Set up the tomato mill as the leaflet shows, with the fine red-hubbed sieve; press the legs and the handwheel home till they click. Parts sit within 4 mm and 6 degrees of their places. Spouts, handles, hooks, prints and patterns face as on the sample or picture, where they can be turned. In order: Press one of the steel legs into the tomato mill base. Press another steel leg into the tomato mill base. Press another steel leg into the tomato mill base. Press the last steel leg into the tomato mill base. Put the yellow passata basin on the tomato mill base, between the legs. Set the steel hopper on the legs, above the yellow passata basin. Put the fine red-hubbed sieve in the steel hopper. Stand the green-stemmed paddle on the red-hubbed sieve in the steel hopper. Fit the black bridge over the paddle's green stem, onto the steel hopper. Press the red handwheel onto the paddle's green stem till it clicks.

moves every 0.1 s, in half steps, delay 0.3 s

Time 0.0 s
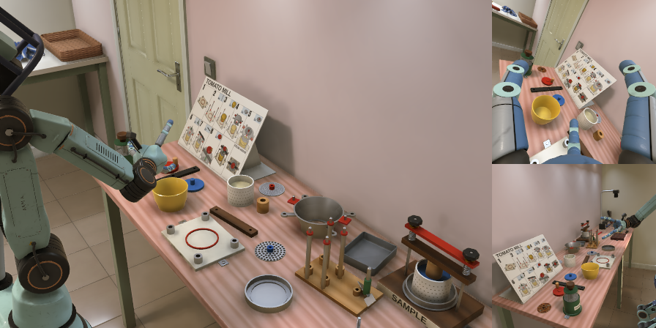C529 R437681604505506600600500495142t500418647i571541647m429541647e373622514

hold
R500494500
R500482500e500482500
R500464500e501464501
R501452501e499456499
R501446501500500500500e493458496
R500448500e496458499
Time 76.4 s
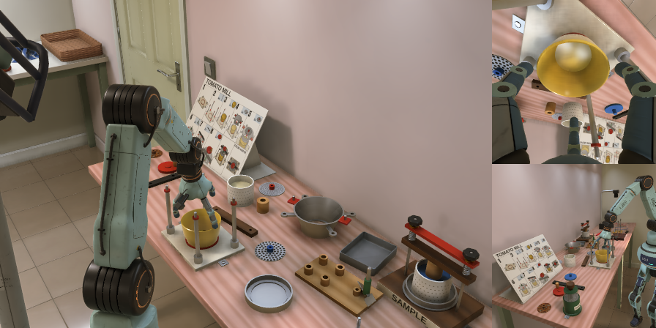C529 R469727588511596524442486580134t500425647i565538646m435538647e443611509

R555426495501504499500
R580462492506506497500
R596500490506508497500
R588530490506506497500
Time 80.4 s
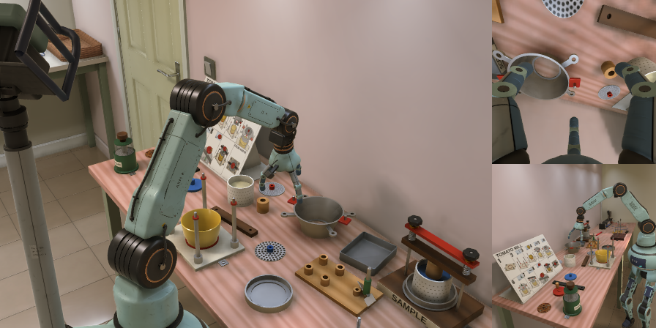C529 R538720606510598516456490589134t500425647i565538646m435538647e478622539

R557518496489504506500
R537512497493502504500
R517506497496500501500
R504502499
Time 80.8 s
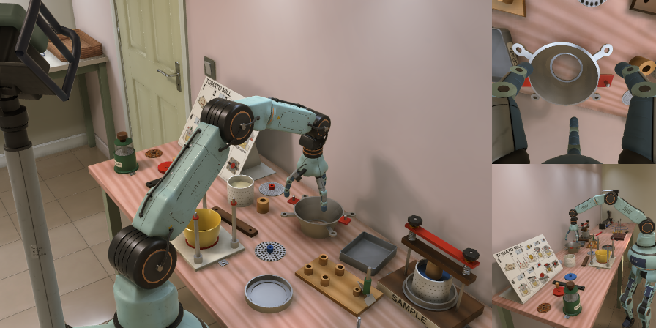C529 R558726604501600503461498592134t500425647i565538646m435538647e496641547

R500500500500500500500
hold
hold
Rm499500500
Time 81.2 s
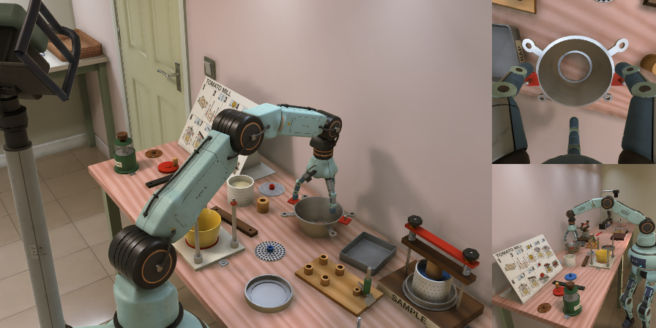C529 R561728603500600500461500592134t500425647i565538646m435538647e498644548

Rt500494498i505503498m495503498
Rt500483492i515509493m485509493
Rt500475487i525514487m476514487
Rt500473483i525515484m475515483
Rt500482488i518510487m482510487
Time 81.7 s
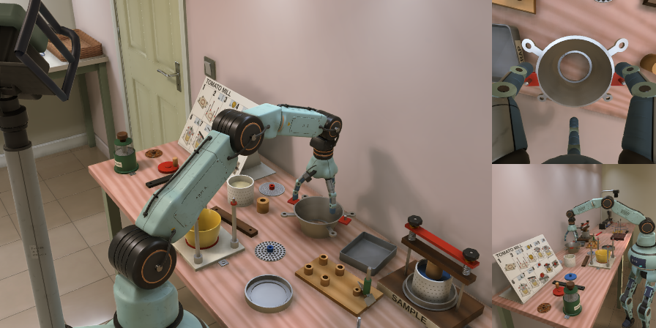C529 R561728603500600500461500592136t500424647i566538646m434538647e498644548

Rt500490492
hold
hold
R501506504t500506505i495497504m506497504
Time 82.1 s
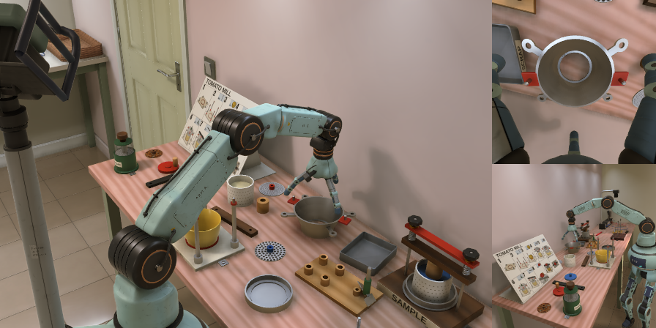C529 R561728603500600500461500592142t500393629i593554631m407554630e498644548

R502512507t500510508m510494507
R500520506i495497503
R500526503i495498502m504498502
R500536500i496498502m502499501
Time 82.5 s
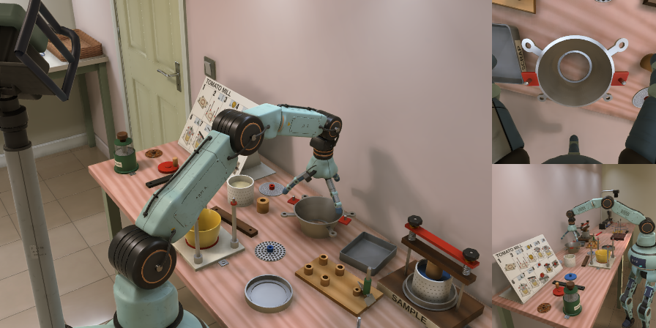C529 R561728604500600500461500592142t500392628i594554630m405555630e498645548

R499542499t500503502m502499501
R500540500t500501500i499499501m501500500
R500528500
R500514500
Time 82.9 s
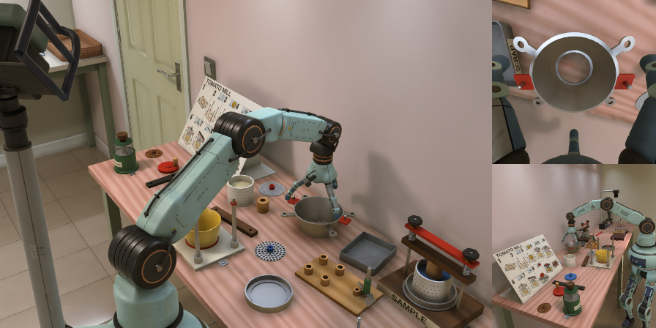C529 R561735604500600500461500592142t500401635i586550635m414550635e500648550

Rt500499500m499500500
hold
hold
hold
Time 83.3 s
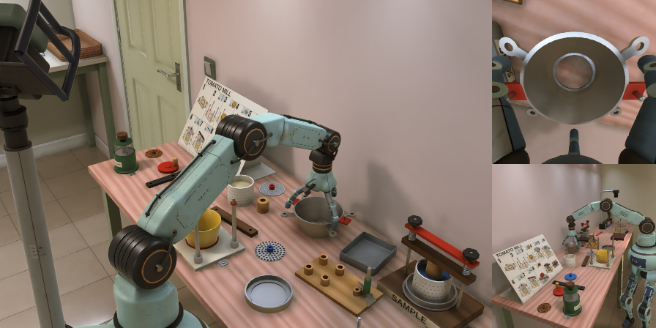C529 R561740604500600500461500592142t500402635i586549635m415550635e500649550

hold
Rt500512508i490495508m510494508
Rm511494509
Rt500512508i490495508m511494508
Rt500509505i490494506m511494506
Rt500508503i490494504m510494503
Rt500501499i496497502m505497502
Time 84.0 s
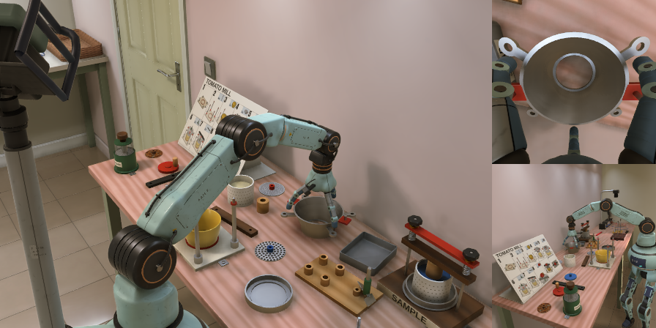C529 R561740604500600500461500592142t500409641i580546640m420546640e500649550

Rt500508502i483490506m517490506
Rt500519505i470482508m531482508
Rt500524506i464480508m536479508
hold
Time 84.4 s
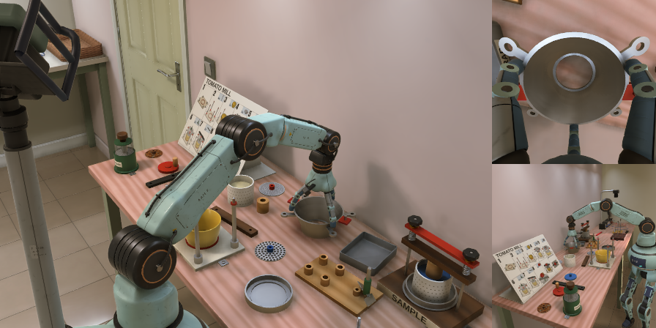C529 R561740604500600500461500592142t500414644i575543644m425543643e500649550

hold
R500486500
R500466500
R497438500
R493416499501500499500
R480404498504502496500
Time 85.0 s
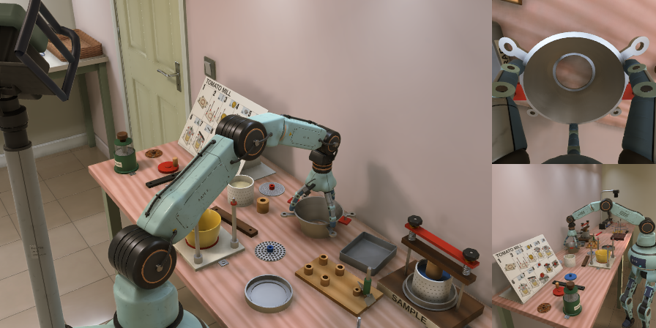C529 R561739604500600500461500592142t500415644i574542644m427541644e500649550

R465400494507504493500
R443410490511506491500i466482508m535481508
R428420488514508488500
R415430484515508490500
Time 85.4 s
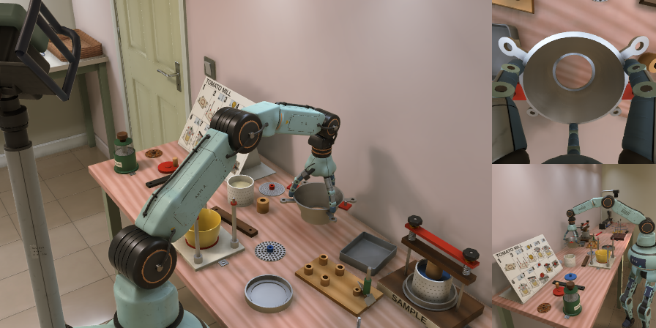C529 R560723604501600502462499592142t500415644i574542644m427541644e496641547

R411440483514508491500
R409442485513510493500
R409442485508510497500
R411442486507508501500
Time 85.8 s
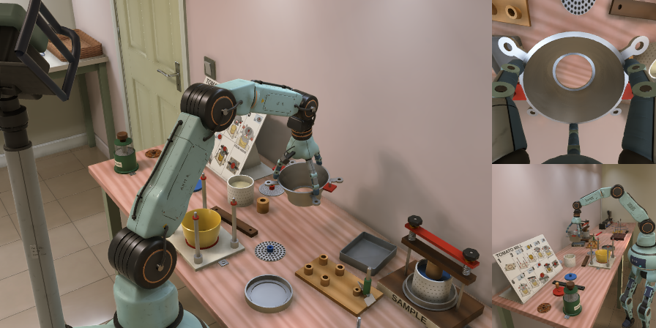C529 R542705601511599513467491594142t500415644i574542645m427541645e474617533

R411442486504508504500
R411444486503510506500
R408446486500510506500
R404454485497508509500t500524506i466482507m534481507
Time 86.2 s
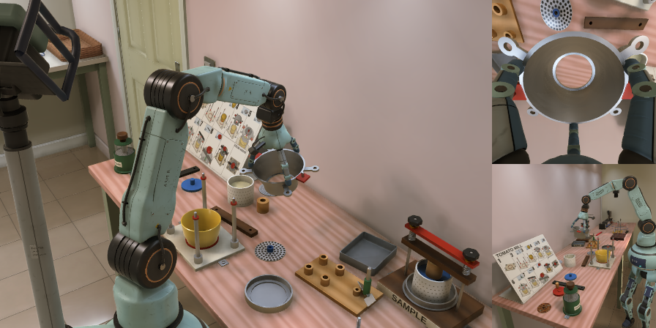C529 R523693598514597519474485595142t500415644i574542645m427541645e459607521

R401468485495508511500
R399486486492510511500
R399502486486512512500
R404522487482510513500
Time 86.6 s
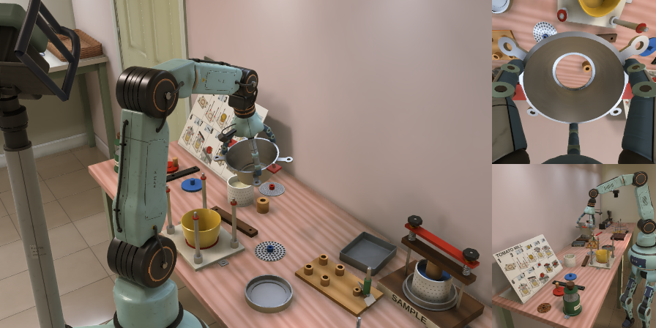C529 R505684595512598518480484597142t500415644i574542645m427541645e451604513

R408542489482508513500
R431558491486508512500
R453564494490506507500
R477554498
